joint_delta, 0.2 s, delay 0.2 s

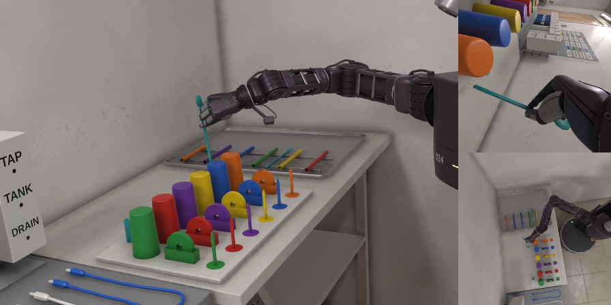R joints 89 82 -83 107 40 -42 -4, 562 -426 177, 57 -61 -54, 79 58 19, 0, tips 13 29 105, 14 43 105, 6 37 56, -8 35 50, -18 34 45. Torso joints 523. Base. Camera 772 1078 555, -17 -94 -29, -98 20 -9

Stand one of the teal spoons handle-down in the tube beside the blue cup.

R497455494518450516395501t501509497i501494498m500500500r500499501l500500500 B500500500
